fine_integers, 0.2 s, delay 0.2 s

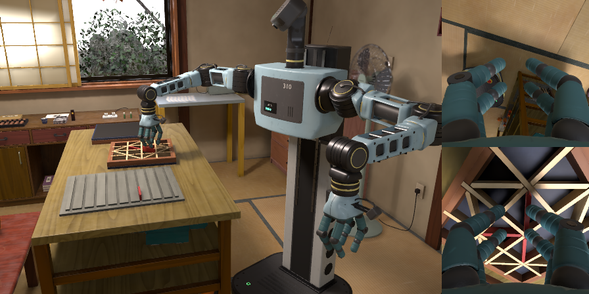R 330 -555 66, -4 -1 -100, 95 30 -4, 25, tips 19 -20 131, 19 21 131, -19 21 131, -19 -20 131. L 424 482 89, 0 5 -100, 99 -14 0, 24, tips 19 20 131, 19 -20 131, -19 -20 130, -19 21 131. Base. Camera 1133 915 587, -60 -74 -31, -77 63 0
32965,-55494,6641,-18421,-25192,500,2479,1857,-2017,13108,1857,2081,13127,-1857,2051,13126,-1857,-2031,13089,42417,48245,8908,-23497,-20307,-562,2421,1870,2033,13093,1857,-2007,13106,-1857,-1976,13049,-1857,2054,13060,0,0,0

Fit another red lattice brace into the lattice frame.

32628,-55549,4414,-18381,-25134,719,2463,1857,-2100,13070,1857,2041,13119,-1857,2021,13142,-1857,-2161,13040,42423,48275,8882,-23501,-20309,-548,2448,1870,2053,13054,1857,-2105,13106,-1857,-1991,13049,-1857,2065,13060,-1,-4,-4
